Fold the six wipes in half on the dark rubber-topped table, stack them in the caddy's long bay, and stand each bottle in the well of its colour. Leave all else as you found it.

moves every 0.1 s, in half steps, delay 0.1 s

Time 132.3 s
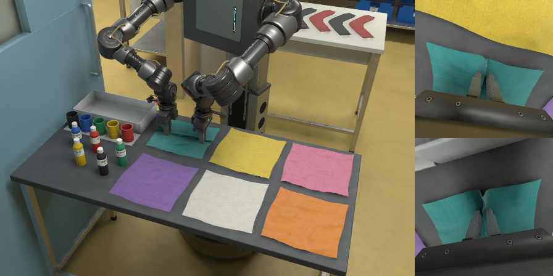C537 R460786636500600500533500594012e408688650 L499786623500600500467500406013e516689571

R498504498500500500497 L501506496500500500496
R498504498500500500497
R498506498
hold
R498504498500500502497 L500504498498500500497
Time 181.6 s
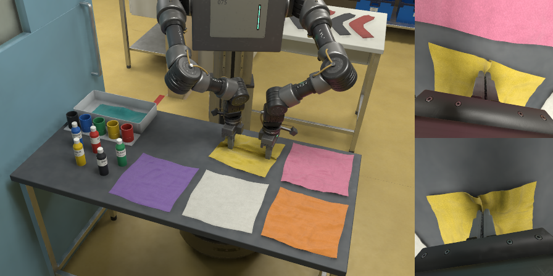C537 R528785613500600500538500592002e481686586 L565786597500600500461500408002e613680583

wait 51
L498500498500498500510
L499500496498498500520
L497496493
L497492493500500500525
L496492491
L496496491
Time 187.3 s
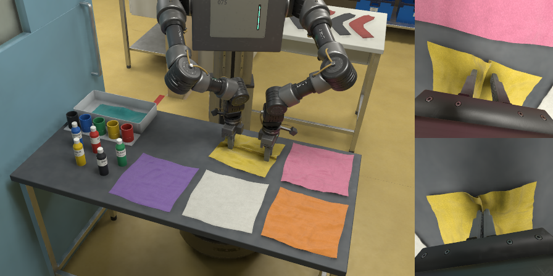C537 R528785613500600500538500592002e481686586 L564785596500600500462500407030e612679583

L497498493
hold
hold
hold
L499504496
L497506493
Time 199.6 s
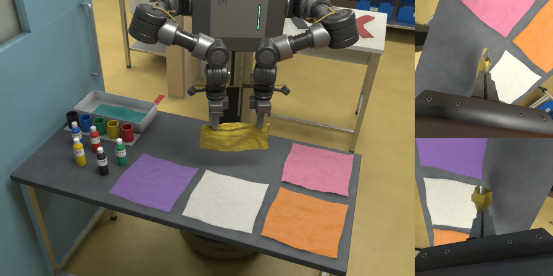C537 R510735578500600500496500600002e455638580 L550735579500600501504501400003e605639579

hold
hold
hold
B500500498
B500500493
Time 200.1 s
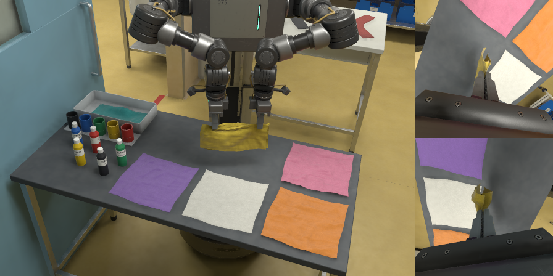C537 R509735578500600500496500600002e455638580 L550735579500600501504501400003e605639579

B500500484
B500500476
B500500468
R496500501 L496500501 B500500460
R496500501 B500500453
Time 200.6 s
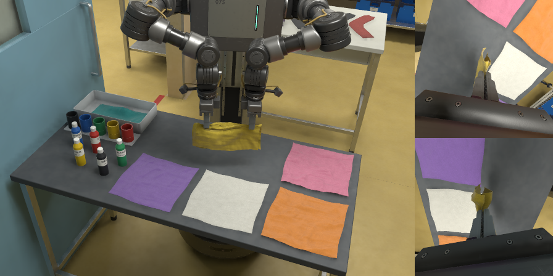C537 R501735580500600500504500600002e448638585 L541735578500600501496501400003e598639574

B500500446
B500500441
B500500435
B500500430
R498498502 B500500426
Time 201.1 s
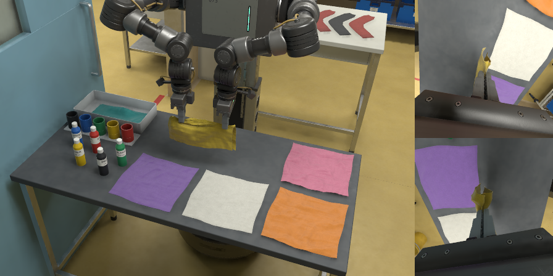C537 R477735589500600500525500597002e428638605 L516735579500600501474501403003e572639563

L498498502 B500500423
B500500419
R500500502 B500500417
B500500416
B500500416
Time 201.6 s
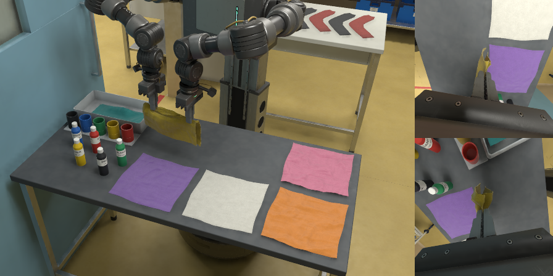C537 R447735613500600500555500583002e404638647 L480735590500600501444501417003e524639557

B500500417
B500500418
B500500420
R500500502500502502500 B500500423
B500500427
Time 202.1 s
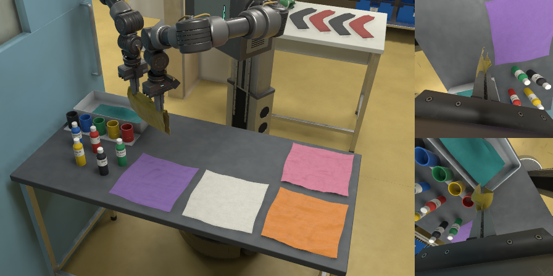C537 R429735639500600500576500565002e398638679 L455735607500600500424501435003e492639563

B500500432
R502498498 L502500498 B500500437
B500500443
B500500450
B500500456
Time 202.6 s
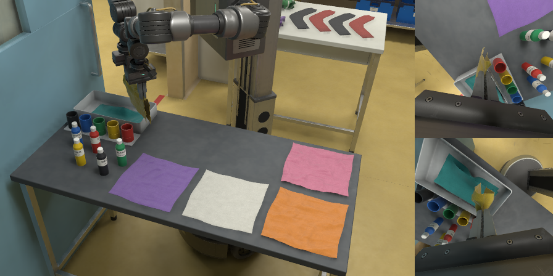C537 R419735666500600500590500543002e400638717 L436735629501600500410501457003e458639579

B500500463
L502500498 B500500471
R500500498500498500500 B500500479
L501500496 B500500487
R501500496 L501500496
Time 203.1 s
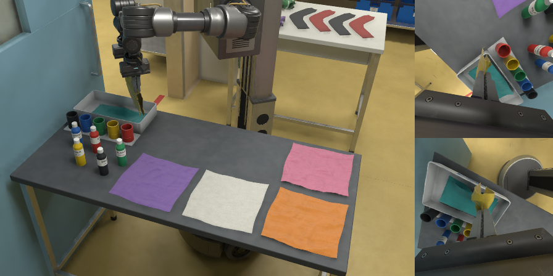C537 R417735678500600500594500534002e403638730 L431735639501600500406501466003e447639587

hold
hold
hold
hold
hold
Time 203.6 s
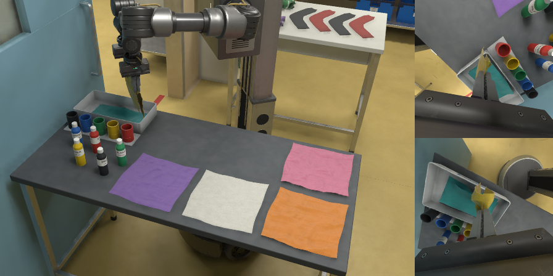C537 R417735677500600500594500534002e403638730 L431735639501600500406501466003e447639587

hold
R492500498500496500500 L500500500500496500500
R484500497500490500500 L498500502500490500500
R473500495500482500500 L495500505500482500500
R463500493500478500500 L493500507500478500500
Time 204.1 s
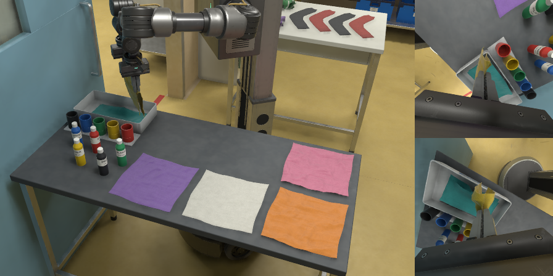C537 R414735677500600500591500540002e403638730 L431735639500600500408501460003e447640587

R455500491500474500500 L490500508500474500500
R453500491500472500500 L490500508500472500500
R453500489500470500500 L490500510500470500500
R454500487500470502500 L490502510500470500500
R456502485500470502500 L489502512500470500500
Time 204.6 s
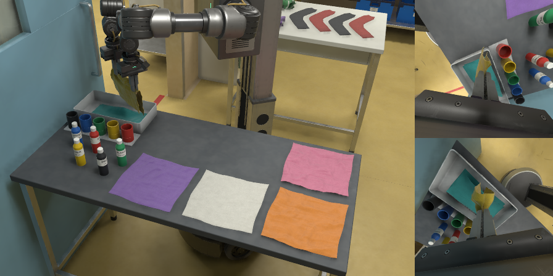C537 R404735674501600500581500559002e403637729 L428735641500600501419501441003e446641588

R456502485500470502500 L489502514500470500500
R458502486500470500500 L487502514498470500500
R458504486500472500500 L487504514498470500500e493504517
R458506484500472500500 L487506516500470500500e493492523
R459506482500470502500 L487508516500470500500e493488523
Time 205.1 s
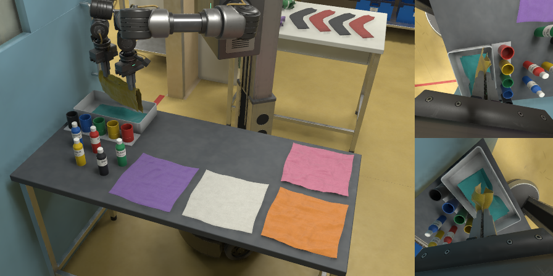C537 R393736670501600500563500577002e404638725 L425736645501600500437500422003e444643592

R461506482500470502500 L485506515500470500500e494494521
R461506480500470502500 L484506517500470502500e493500523
R465508481500472500500 L484508517500472502500e493506523
R467508483500474500500 L484506517500474500500e494508521
R474506487500480502500 L487504512500478500500e495512513
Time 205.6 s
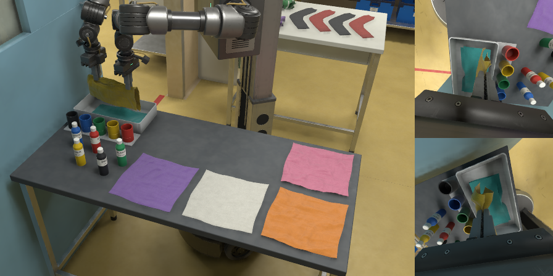C537 R383738665501600500540500592002e407639716 L421738649500600500460500408003e442642599

R482504490500486502500 L490504508500484500500
R491500494500492502500
L500500502
hold
hold
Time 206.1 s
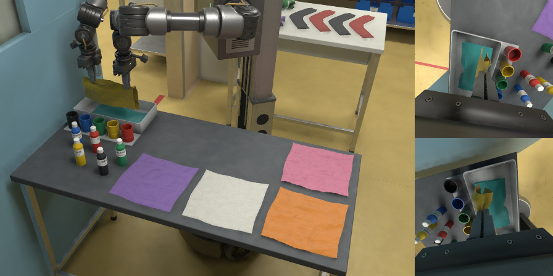C537 R381738664500600500533501594002e408640713 L419738650500600500467500406003e442644600

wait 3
R498504498 L500504498
R499506496 L499506496
R497512493 L499510494
R496514491 L498514489
R496518489 L496518487
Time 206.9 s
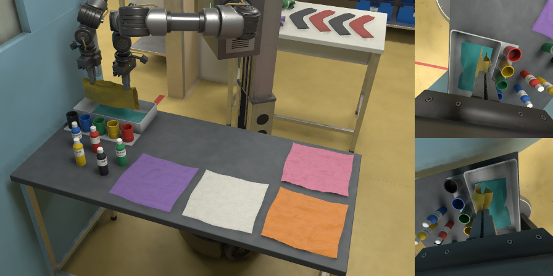C537 R381740663500600499534501594002e408641712 L419740650500600500466500406003e442645600

R494520487e506530481 L495520485
R495524485 L495524483
R493526482 L495528483
R493526482 L494528480
R494526480 L494526480
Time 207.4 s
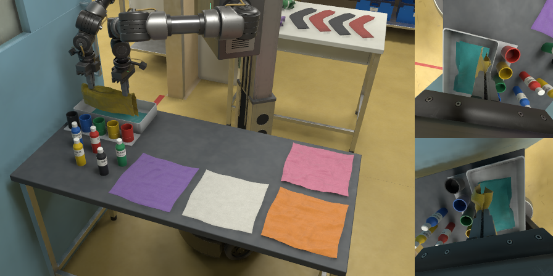C537 R379745660500600499534501594002e409648708 L418745646500600500466500406003e442649597

R493528482502500500500e514544468 L496528481
R495530485e514544470 L497530485
R498532491e512534480 L498530491
R500532500 L500530500
R504526513 L506526513
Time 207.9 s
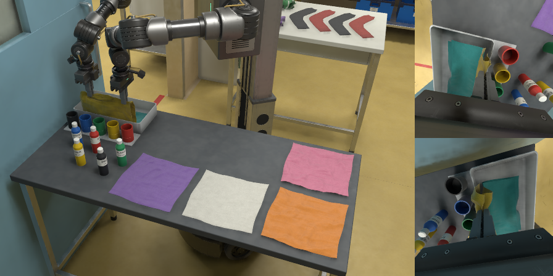C537 R378752656500600500533500594002e413656701 L416752642500600500466500406003e443654596

R507522524 L509522524
R509518528 L511520529
R509518528 L511518529
R509518528 L511518527
R509520526 L511520527
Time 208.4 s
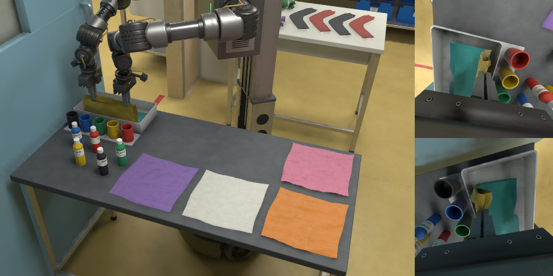C537 R380759661500600500533500594002e409659708 L418758648500600500466500406003e441659601

R509522526 L509522524
R509522526 L509522526e495514527
R509522526 L509522524
R509522524 L511522525
R509522524 L509522524
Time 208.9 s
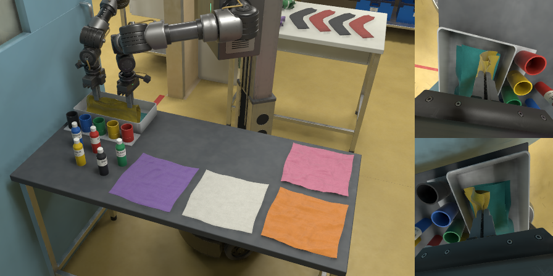C537 R382763667500600500534500594002e407661713 L420763653500600500466500406003e441662606

R507524524 L509522524
R507524524 L509524524
R507524524 L509524524
R507524524 L508524522
R507526524 L510524522
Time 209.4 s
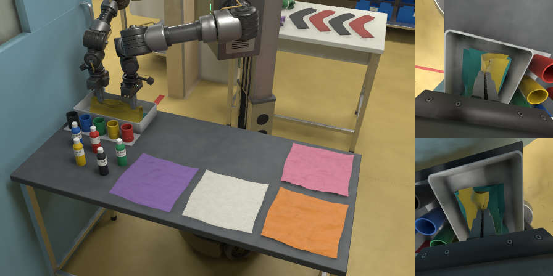C537 R384770673500600500534500594002e405665720 L423770660500600500466500406003e440669612

R508526520 L510528520
R506526520 L508528520
R506528520 L508528520
R506528522 L508526520e509538514
R506524520 L509522518e507532514
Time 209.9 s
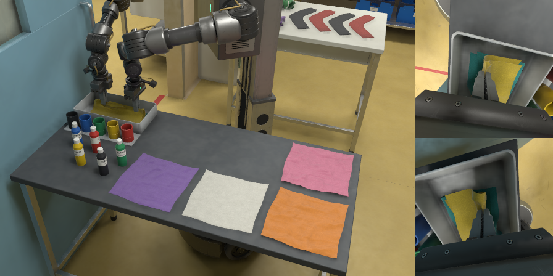C537 R386776678500600500534500594002e405668723 L424776665500600500466500406003e441674616

R506520520 L507520518e507526514
R507516518 L507516516e503516517
R505512515 L506514513e504512513
R504510511 L506510509
R500506508 L503506507
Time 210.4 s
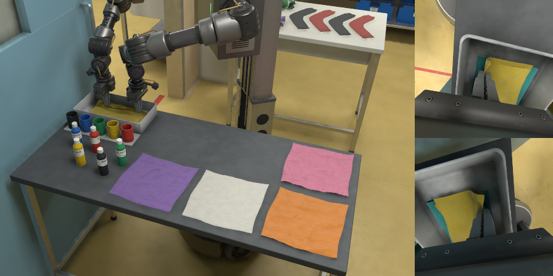C537 R387781683500600500534500594002e405671726 L426781669500600500466500406003e442679620

R501504504 L501504504
L502502502
hold
hold
R500500500500500498514 L500500500500498500513
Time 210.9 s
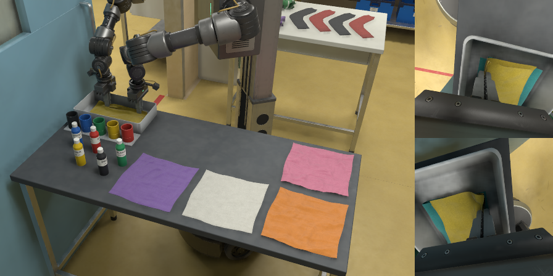C537 R388782684500600500533500594002e405672727 L426782670500600500466500406003e443680621

hold
hold
R500500500
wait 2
R500494500 L502492500
R502484500 L502482500
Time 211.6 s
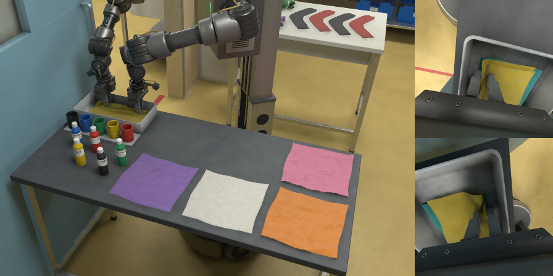C537 R388782684501600500533499594016e405671727 L426782670500600500467500406016e443680621

R502468502 L502466502
R501452504 L501452504
R501442504500500500534 L501444504500500500534
R502440502e491452513 L500440502
R501442494e494452501 L499442496
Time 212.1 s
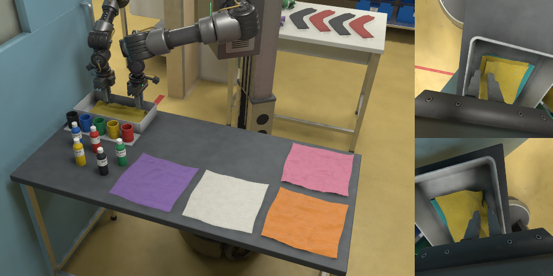C537 R388772684501600500534500594016e402663730 L427772671500600500467500406021e441673619

R499446485 L499446485
R501450476 L501450476e496460471
R502454468 L502454468500500498500e496458467
R504458460 L502456462e500464457
R503460454 L503460456e504472450
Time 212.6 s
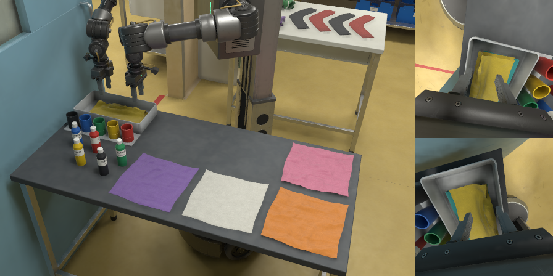C537 R388760680501600500534500594050e402655728 L426760667500600500467500406050e440665614

R503466454 L503466454e503474456
R503474464 L502476460
R501484476 L501484476
hold
R500498498 L500498500
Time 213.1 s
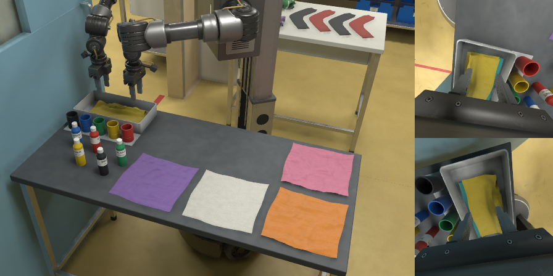C537 R389753671501600500534499594050e404651721 L427752657500600500467500406050e441659604

hold
hold
R500498500500502500496 L499498496500504500496
R502496502500508500500 L498496489500508500500
R502494502500514502500 L493494484500514500500
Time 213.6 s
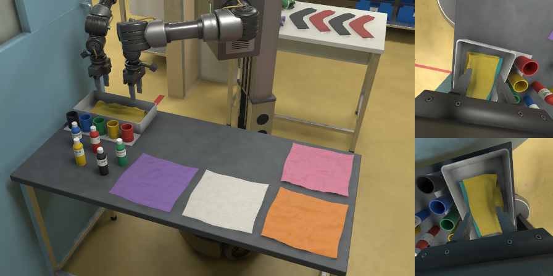C537 R389752670501600500534499594050e404651721 L427752657500600500466500406050e441659603

R503492505500518502500 L492492480500518500500
R505490503500522500500 L488490477500522500500
R505490503500524500500 L487490473500524500500
R506490501500526500500 L485490473500526500500
R505490503500526500500 L485490473500526500500
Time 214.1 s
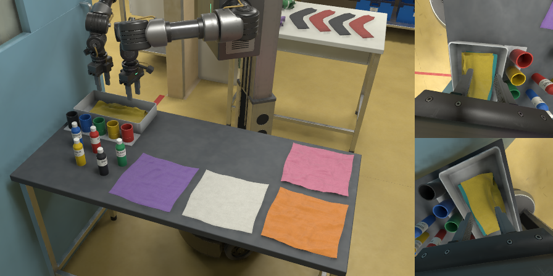C537 R389750671500600500548500588046e404651723 L424750652500600500452500412046e442656599

R506490501500526500500 L485490475500526500500
R508492502500524500500 L483490474500526500500
R508492500500526500500 L483492474500526500500
R508492500500526500500 L483494474500524500500
R509494498500526500500 L483494474500524502500
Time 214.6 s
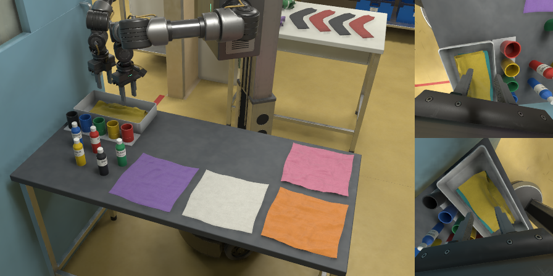C537 R391748672500600500566500575046e403651725 L420748645501600500433500425046e443653595

R509496498500524500500e501496496 L481494474500526502500e506484491
R509494496500524500500 L480494476500526500500e502482490
R509494496500526500500 L480496478500526500500e502484492
R509496494500526500500 L480498478500524500500
R509500494500524500500 L480500478500524500500
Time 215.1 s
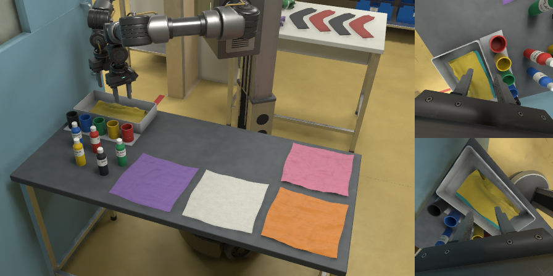C537 R393747671500600500583500556046e403651724 L415747638500600500418500443046e444649592

R508496491500524500500 L480496478500524500500
R507498493500522500500 L482498480500522500500
R507498493500516500500 L485498485500518500500
R505500497500510500500 L490498490500512500500
R502500498500506500500
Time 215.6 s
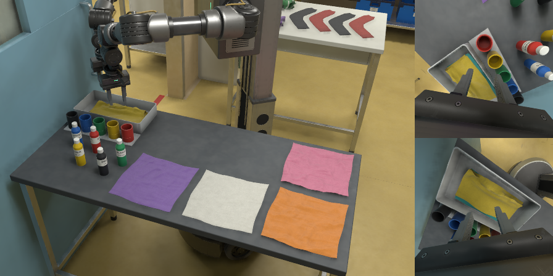C537 R395746669500600500591500542046e403652724 L411746634501600500409501458046e444648592

hold
hold
L500500500
B501500506
B502500516
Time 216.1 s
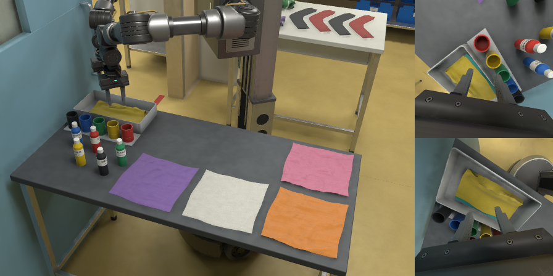C537 R395746669500600500592500540046e403652724 L410746633500600500408500460046e444648592

B504500528
R501500494 L501500494 B506500539
B508500550
B509500558
B510501566
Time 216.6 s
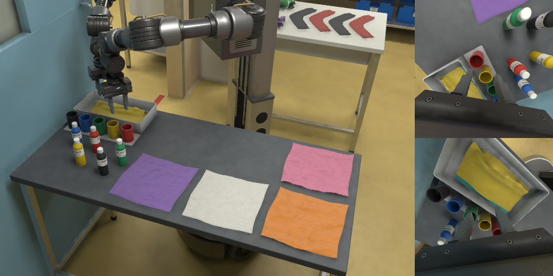C537 R396746649500600500586500552046e398652708 L416746616500600500414500448046e454647581

R502498498 B511501571
L502500498 B512501575
B512501578
B512501580
B512501579
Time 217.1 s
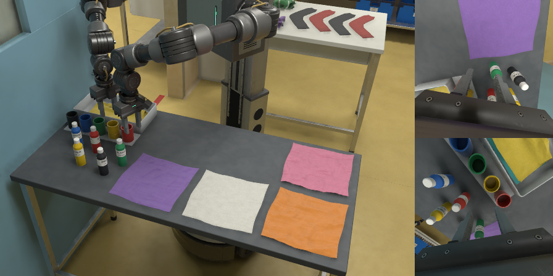C537 R407746611500600500568500573046e393652669 L436746585500600500432500427046e480648562

B512501576
B511501571
B510501564
B509501557
L499498504 B507501549
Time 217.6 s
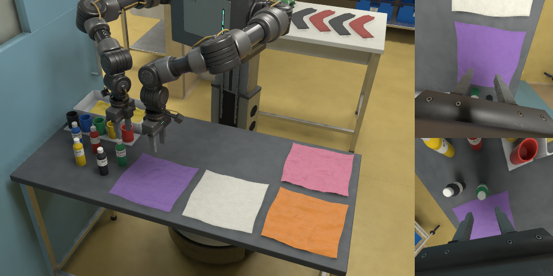C537 R429746576500600500545500590046e400652624 L464746559500600500455500410046e517648549

B506500539
R497500504 L497498504 B504500528
B503500517
R495500505 L495500503
hold
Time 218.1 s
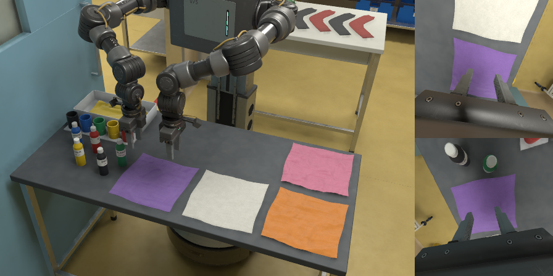C537 R438746567500600500536500593046e405652612 L474746553500600500464500407046e527648548

hold
hold
hold
R502508500 L500508498
R500518500 L500518500
